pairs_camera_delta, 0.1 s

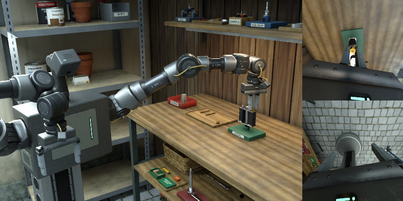R -298 214 1090, 4 95 30, -76 23 -61, 110. L 485 33 1569, 4 95 31, -99 8 -14, 17. Base. Camera 679, -4 -95 -30

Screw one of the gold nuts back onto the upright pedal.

R: position x=+0 y=+0 z=+0 | L: position x=+0 y=+0 z=+0 rotation rx=+1.0 ry=+24.7 rz=+7.9 grip=+15
